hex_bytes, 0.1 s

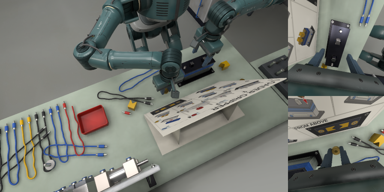R 75 590 290, 1 100 0, -92 1 -40, 24. L 230 535 426, 0 100 0, -40 0 92, 71. Base. Camera 667, -3 91 41, 100 4 0

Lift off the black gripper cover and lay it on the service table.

7FD804850800800800FFF8018008408087F58005B4800800800
